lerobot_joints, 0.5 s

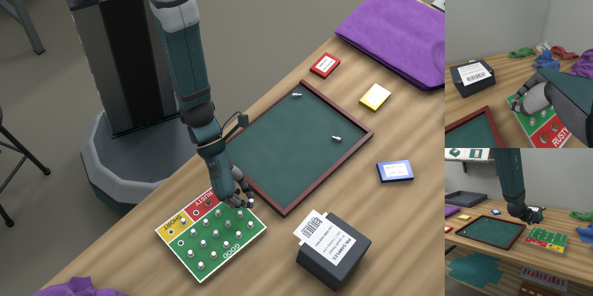R joints -6 76 90 -37 52, 692 97 79, 34 51 -79, 83 -55 1, 1, tips 14 34 124, 16 56 126, 7 45 63. Torso joints 840. Camera 1164 -145 1133, -50 19 -84, 38 93 -1
{"j1.pos": -5.5, "j2.pos": 76.2, "j3.pos": 89.6, "j4.pos": -37.0, "j5.pos": 52.0, "grip.pos": 1, "thumb_x.pos": 14.0, "thumb_y.pos": 34.3, "thumb_z.pos": 124.2, "index_x.pos": 16.0, "index_y.pos": 56.1, "index_z.pos": 125.6, "middle_x.pos": 6.7, "middle_y.pos": 45.4, "middle_z.pos": 63.1, "t1.pos": 839.6}

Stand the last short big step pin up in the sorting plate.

{"j1.pos": 8.6, "j2.pos": 77.3, "j3.pos": 91.8, "j4.pos": -40.5, "j5.pos": 52.0, "grip.pos": 0, "thumb_x.pos": 15.0, "thumb_y.pos": 40.9, "thumb_z.pos": 122.7, "index_x.pos": 17.0, "index_y.pos": 49.6, "index_z.pos": 123.0, "middle_x.pos": 6.7, "middle_y.pos": 44.4, "middle_z.pos": 64.1, "t1.pos": 839.6}
